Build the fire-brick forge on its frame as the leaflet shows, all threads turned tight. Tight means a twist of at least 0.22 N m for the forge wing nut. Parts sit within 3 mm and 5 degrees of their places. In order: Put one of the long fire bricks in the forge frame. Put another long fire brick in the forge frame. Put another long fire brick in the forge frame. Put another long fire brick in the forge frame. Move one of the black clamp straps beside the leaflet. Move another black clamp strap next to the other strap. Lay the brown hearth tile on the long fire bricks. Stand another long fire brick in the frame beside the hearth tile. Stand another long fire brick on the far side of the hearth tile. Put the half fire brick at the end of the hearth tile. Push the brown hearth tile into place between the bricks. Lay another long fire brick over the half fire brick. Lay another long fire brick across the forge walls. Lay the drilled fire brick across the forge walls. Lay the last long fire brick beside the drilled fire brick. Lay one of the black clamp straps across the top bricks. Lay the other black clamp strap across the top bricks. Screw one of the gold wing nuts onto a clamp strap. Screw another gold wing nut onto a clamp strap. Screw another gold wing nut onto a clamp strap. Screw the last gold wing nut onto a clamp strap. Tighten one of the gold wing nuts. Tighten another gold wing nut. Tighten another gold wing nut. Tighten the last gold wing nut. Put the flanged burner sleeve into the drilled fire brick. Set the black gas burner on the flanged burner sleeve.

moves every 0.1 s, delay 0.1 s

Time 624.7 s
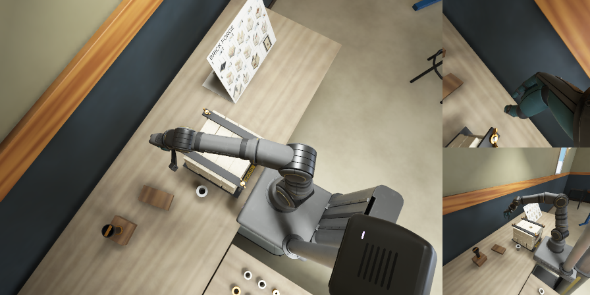C574 R454729318501600500407501538011t513522605i513556605m506536562e554672291

R506496503500474500500
R507499503499474500500
R507500503499474501500
R507502503500475501500
R508503504500475501500
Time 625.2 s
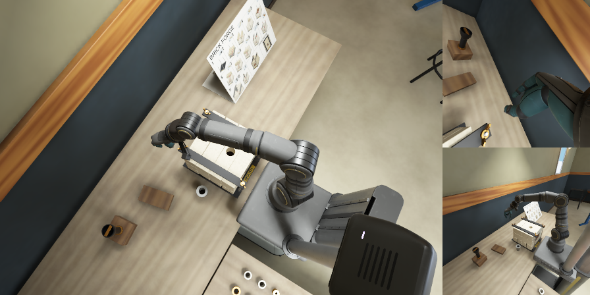C574 R456728318501600500400501504011t513522605i513556605m506536562e555673294

R508504503500475500500
R508505504500474500500
R508506504500474500500
R508507504500475500500
R509507504500475500500
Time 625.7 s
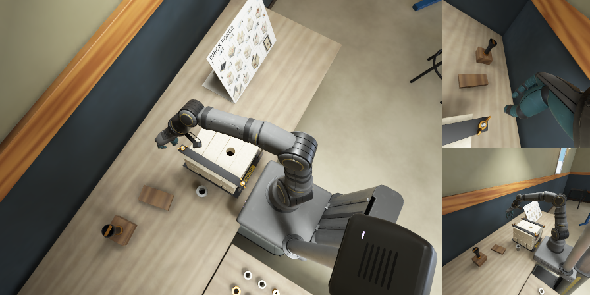C574 R459729319500600500405500469011t513522605i513556605m506536562e555674300

R509507503500475500500
R509507503499475500500
R508507503499475500500
R508507503500475500500
R508507503500475500500
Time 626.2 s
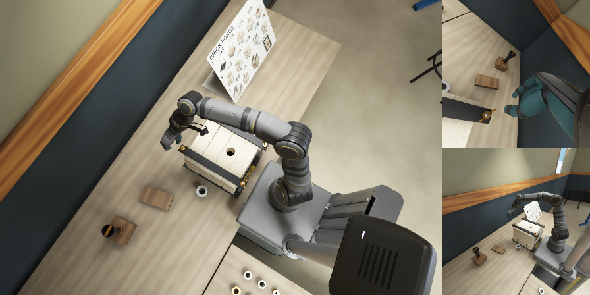C574 R463732320500600500421500439011t513522605i513556605m506536562e553678308

R508508503500475500500
R508509503500475500500
R507509503500475500500
R507510503500475500500
R506512502500475499500e487518518
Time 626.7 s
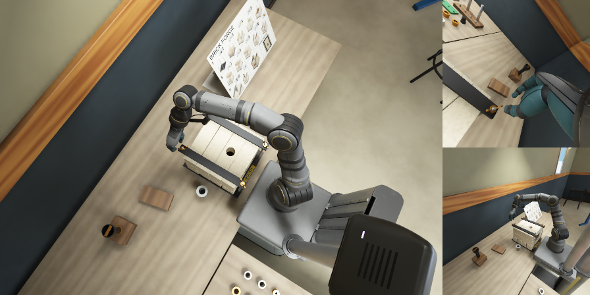C574 R466735321500600500444500417011t513522605i513556605m506536562e549683315

R505515501500476499500
R503517501500479499500
R501517501500484500500
R500513500500490500500
hold
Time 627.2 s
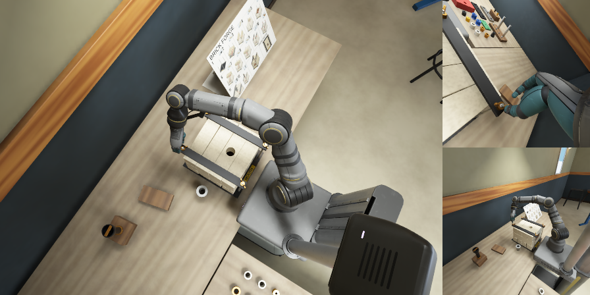C574 R468741322500600500475500403011t513522605i513556605m506536562e544689322

hold
hold
hold
R500500501500508500500t500502500i500498500
R501500501500515500500
R501500501500522500500
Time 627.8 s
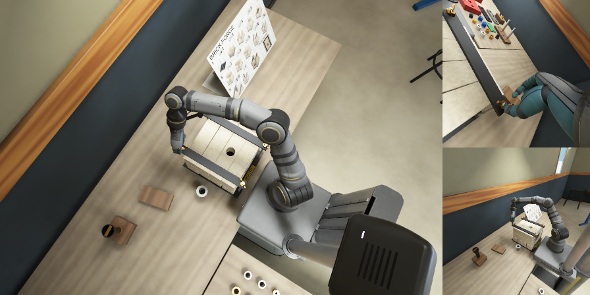C574 R468743322500600500479500402011t513522605i513556605m506536562e543690322

R501500502500525500500
R501500502500526500500
R501501502500524500500
R501505501500517501500
R501509501500510501500
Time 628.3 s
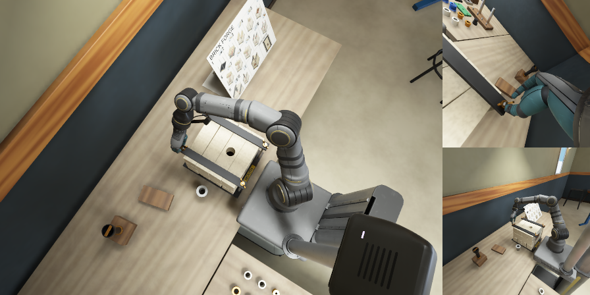C574 R468743322500600500448500414008t513524605i513554605m506536562e550684318

R500512500
R500512501
hold
R500505500500501500500
R501502499500507500500
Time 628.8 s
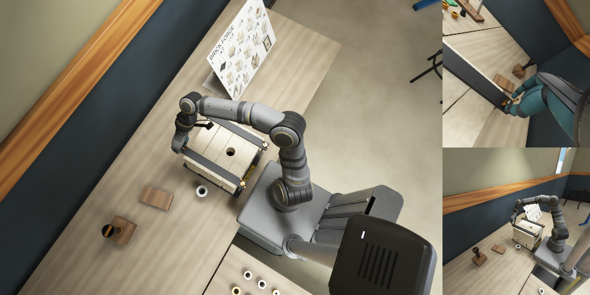C574 R468747322500600500441500419008t513524605i513554605m506536562e552683317

R502500498500515500500
R502499498500524500500
R501499499500529500500
R500500499500532500500
R500500499500533500500
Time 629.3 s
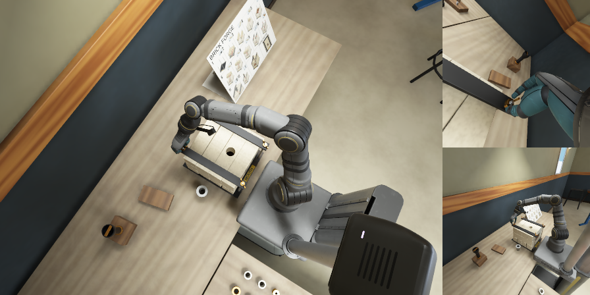C574 R468748322500600500428500430009t511524605i513554605m506536562e555679312

R500500499499533500500t504502499
R500500499499534500500
R500500500499534500500t508503500i499500500
R499499500500534500500t510503500
R499499501500534500500t511503501
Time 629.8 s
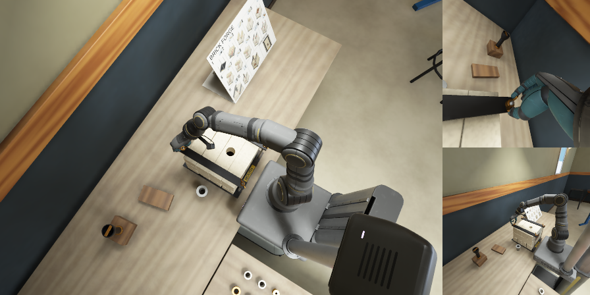C574 R468748322500600500405500468009t504523604i514554605m506536562e558673300

R499499501501533500500t515503501i498502500
R500500501500495500500t517504501i497502500
Rt520504501
Rt521504501i496502500
Rt521504500i497502500
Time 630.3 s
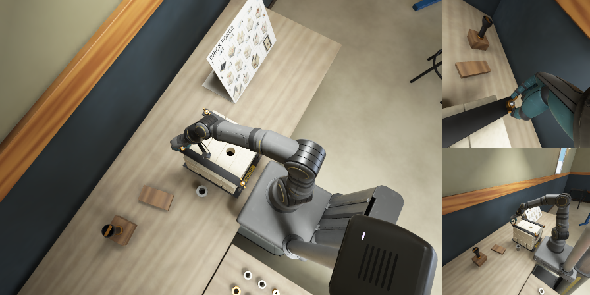C574 R468748321501600499400500490008t502524603i514553605m506536562e558672295

Rt521505499
R500500500500500500500t523502499i497504500
R500499500500495500500t524502499i497505500
R501499499501490500500t525502499
R501499499501485500500t525502498
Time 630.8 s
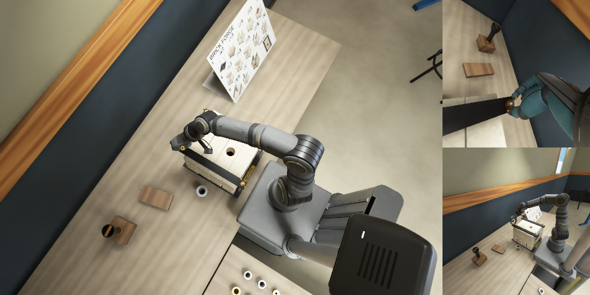C574 R468748322500600499402500482009t507524604i513554605m506536562e558673297

R501499498501483501500t525502498i497505500
R501499498500483500500i496505500
R502499497500483500500t523502498
R502499497500482500500t523502497
R502499497500482500500i497505500
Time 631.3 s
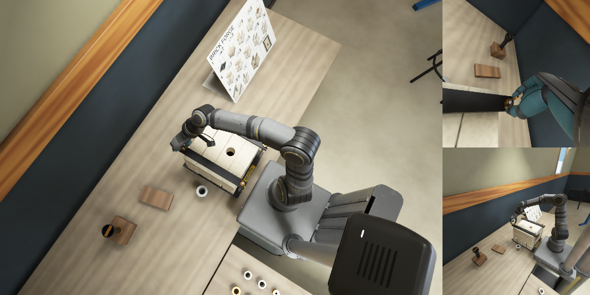C574 R468748322500600500408500460010t512524604i512556605m506536562e557675303

R501497497500481500500t521501498
R501494497500480500500t509501500i499501500
R501490497500479500500t499505499i501493499m500500499
R501486498500480500500t496510498i502488498m500500497
R500480499500489500500t497512497i502488497
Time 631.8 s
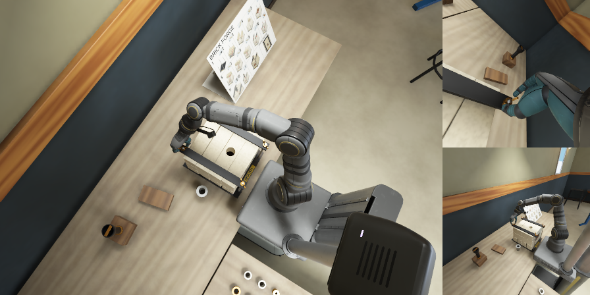C574 R468747323500600501422500437014t518521604i512558605m506536562e555678310

R501477504500499500500t498509498i501493498m500500497
R508481515500510500500t498494502i499506502m500500502
R516487528499517500500m500500502
R523493539499521500500i499507502
R527496546499523500500m500500502
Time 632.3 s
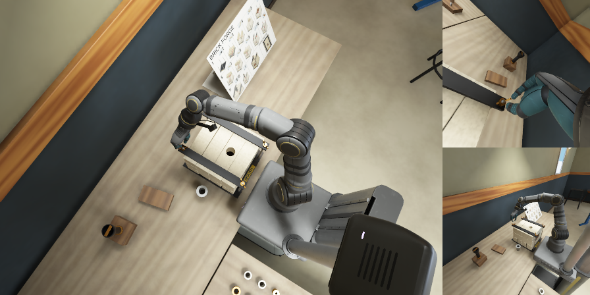C574 R470740325500600501423500436006t513526604i513553605m506536561e556677309

R529498550500523500500
R530500551500523499500
R529500552500523500500
R529501551500523500500
R527502548500523500500e510500502
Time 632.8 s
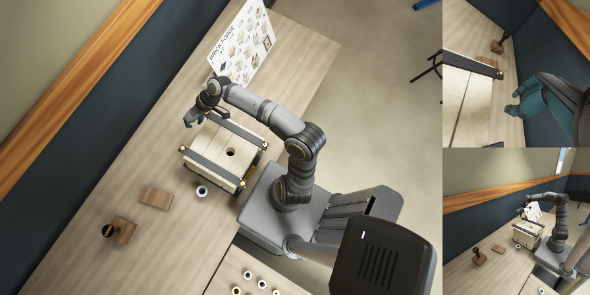C574 R481739344500600500407500463011t513523605i513556605m506536563e561675306

R524504542501522500500e509500503
R517510529501518499500
R510513517500514500500
R504512507500508500500
hold
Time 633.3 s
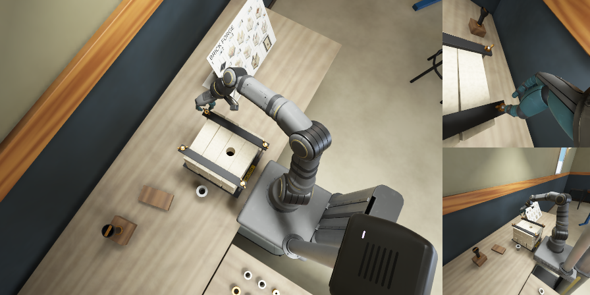C574 R490741359500600500401500489011t513523605i513556605m506536563e564675307

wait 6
R499499500
hold
hold
hold
R500503500500505500500t500502500i500499500
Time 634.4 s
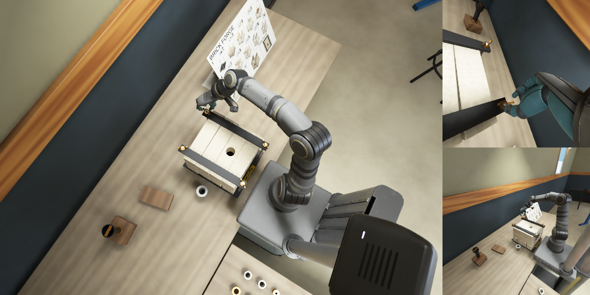C574 R490743360500600500400500493011t513523605i513556605m506536563e564675307

R500505500500509499500t501507499i501495499m500500499
R500507499500512499500t500501500i500498500
R500508499500512500500
R500509500500509500500m499500500
R500510500t500499500
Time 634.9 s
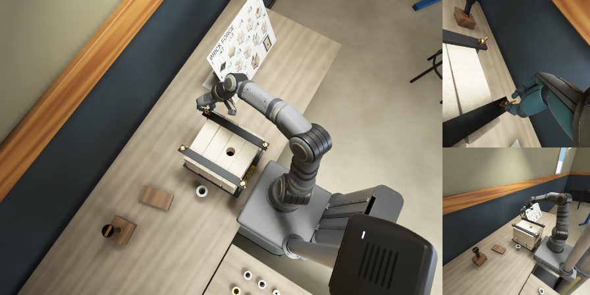C574 R490745359500600500400500504007t513525605i513554605m506536562e564674304

R500508500
R499505500500502500500
R499502499500508500500
R499501497500516500500
R499500497500524500500
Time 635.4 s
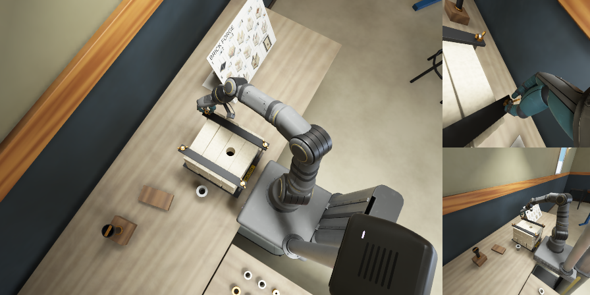C574 R490747359500600500401500510008t513524605i513554605m505536562e564674303

R498500498500529500500
R498499499500532500500
R498500499500533500500t503501500
R498500499500533500500t505502500
R498500499500533500500t506502500
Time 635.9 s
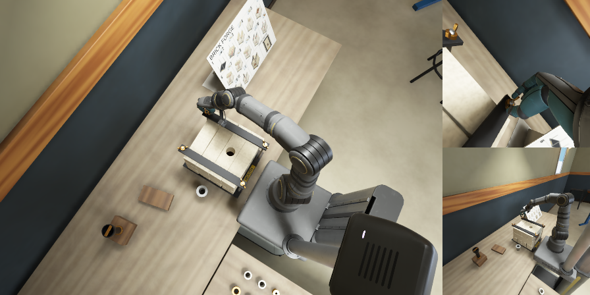C574 R490748359500600500411500546009t509524604i513554605m505536562e562672295

R498500500500534500500t507502500
R498500500500534500500t508502500
R497499500501534500500
R497499500501534500500t509502500
R497499501501534500500
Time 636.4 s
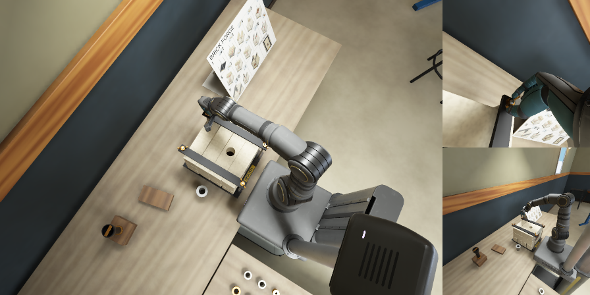C574 R490748359501600499440501580008t510524604i513554605m505536562e561671291

R497499501501534501500t510501500
R497499502502534501500
R497499501502534500500
R497499501501534500500t509502500
R497499501501534500500t510502500
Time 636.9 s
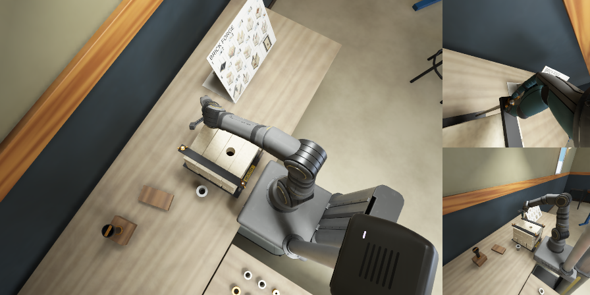C574 R490748359500600500482500598009t511524604i513554605m505536562e558672293

R497499502501534500500
R498499502501534500500
R498500502500534500500
R498500502500534500500t510503499e480513522
R498500502500534500500t511503499
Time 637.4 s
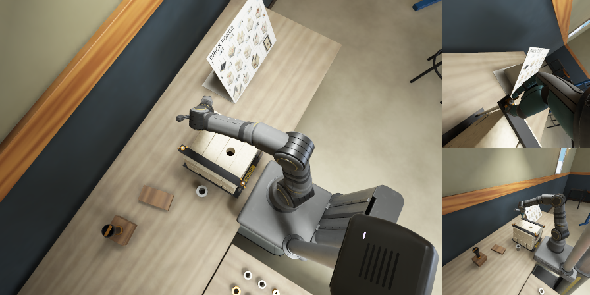C574 R490747360500600500527500596009t511524605i513554605m505536562e552675300

R498500502500534500500
R498500502500533500500i499500499
R498500502500530500500
R498500502500521499500
Rt512503499i499499500
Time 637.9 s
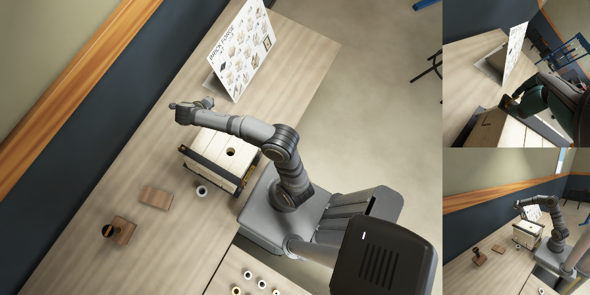C574 R490748359500600500566500575009t512524604i513555605m505536562e544680307

Rt505504499i500498500
R499499503501503500500t503508498i501494499m500500498
Rt503512497i502490497m501500497
Rt503510497
Rt504506499i500497499m500500497
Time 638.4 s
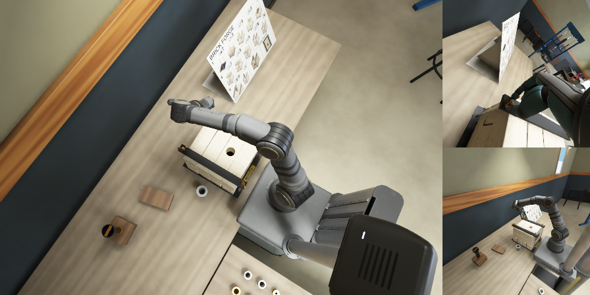C574 R490748360500600500573500568005t509526604i514551604m505536560e542682309

R500500502500503500500t504506499
R500500502499507500500t504505499m500500497
R500500502499512500500t504504499i499500500
R501500502500515500500t504502500i499501501m500501498
R501500502500519500500i499502501m500501500
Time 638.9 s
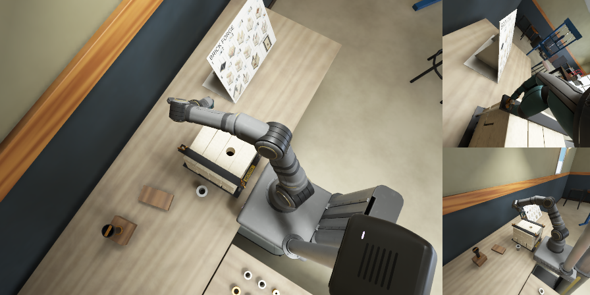C574 R490747360500600500577500564004t508527604i514550604m505537556e541683309

R501500501500523500500i499503501m500500502
R501500501500528500500t507501501i499503501
R502500501500531500500t508500501m500499503
R502500500500531500500
R502500500500531500500m500500502
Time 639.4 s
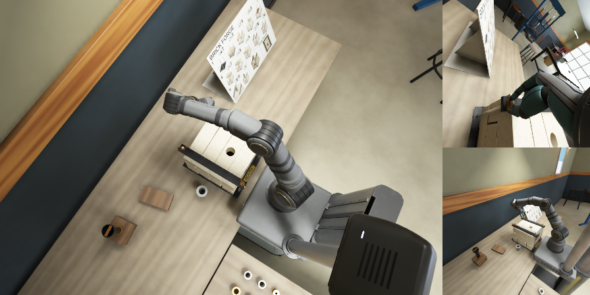C574 R490747360500600501593500537004t505526604i514549604m506537558e535688313

R501500500500530500500i499504501m500500502
R502500499499529500500
R501500499499524500500
R501500499499516500500
Rt509500501
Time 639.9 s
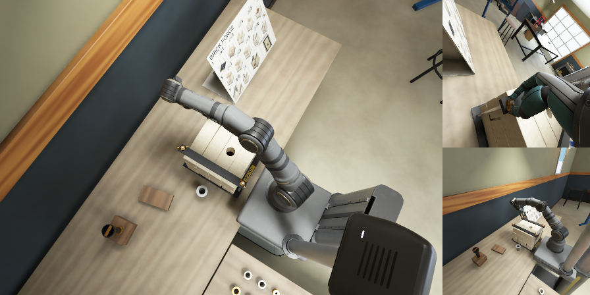C574 R490747360500600500600500498004t504526604i515549604m505536561e531695317

Rm500500501
Ri498505501
hold
R501500499500502500500
R501500499502507500500e496502498
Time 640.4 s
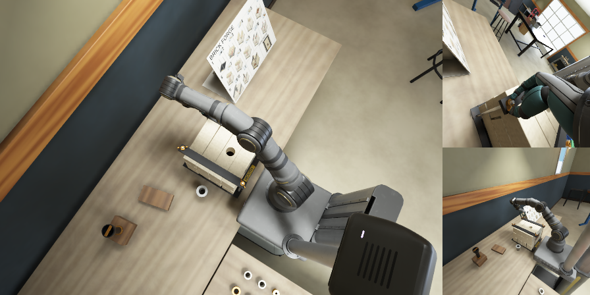C574 R490747360500600500600500491004t503526604i515549604m505536562e530696318

R501500499504514499500
R501501498505519499500e488506493
R501501498505520499500e484506488
R501500498504515499500
R500500499
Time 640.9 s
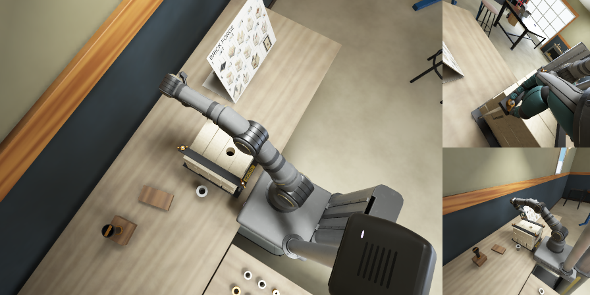C574 R491747360502600506596500473004t503525604i515548604m505536562e527697316

hold
hold
hold
hold
R500500500500500500500
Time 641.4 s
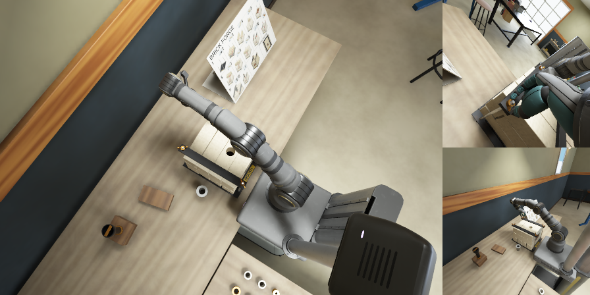C574 R491747360502600507595500468004t504526604i515549604m505536562e525698314

hold
hold
hold
R500500500500500500500
hold
hold
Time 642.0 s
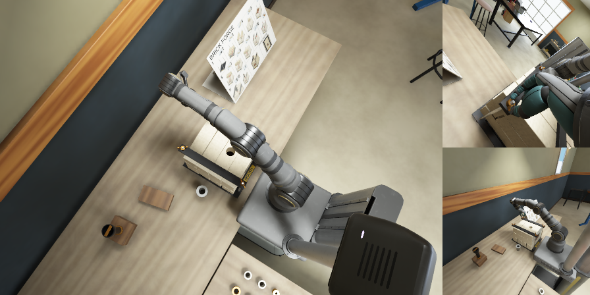C574 R491747361502600508595500469004t504526604i515549604m505536562e525698314

hold
R501500500498495500500t509499501
R501500499496487501500t509498501i499505501
R501500499495480501500t508497501i498506501m500500501
R500500500495477501500t508497501i498507501
R500500500496476500500t509497501i498508501
